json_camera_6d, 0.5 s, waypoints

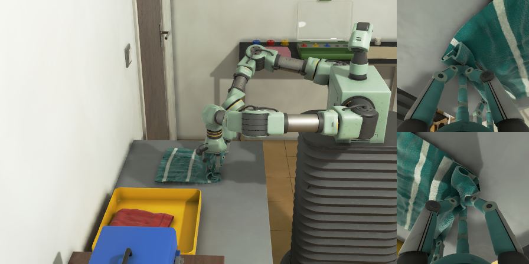R 90 93 2197, -21 86 46, 97 24 -1, 6, tips 0 -12 147, 9 5 147, -10 6 147. L 66 149 2061, 2 90 45, -97 -8 21, 1, tips 0 5 147, 5 -4 148, -12 -7 148. Base. Camera 1891, -2 -89 -45
{"right": {"position": [0.090, 0.093, 2.197], "rotation": [0.119, -0.449, 0.886, 0.970, 0.244, -0.006], "gripper": 0.006, "thumb": [0.000, -0.012, 0.147], "index": [0.009, 0.005, 0.147], "middle": [-0.010, 0.006, 0.147]}, "left": {"position": [0.066, 0.149, 2.061], "rotation": [-0.226, 0.438, -0.870, -0.974, -0.080, 0.213], "gripper": 0.001, "thumb": [0.000, 0.005, 0.147], "index": [0.005, -0.004, 0.148], "middle": [-0.012, -0.007, 0.148]}, "base": [0.000, 0.000, 0.000]}

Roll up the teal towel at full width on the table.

{"right": {"position": [0.090, 0.094, 2.197], "rotation": [0.120, -0.449, 0.885, 0.970, 0.244, -0.007], "gripper": 0.034, "thumb": [0.000, 0.017, 0.127], "index": [-0.025, -0.014, 0.114], "middle": [0.026, -0.014, 0.115]}, "left": {"position": [0.063, 0.140, 2.056], "rotation": [-0.226, 0.438, -0.870, -0.974, -0.080, 0.213], "gripper": 0.023, "thumb": [0.000, 0.022, 0.146], "index": [0.021, -0.012, 0.146], "middle": [-0.021, -0.012, 0.146]}, "base": [0.000, 0.000, 0.000]}
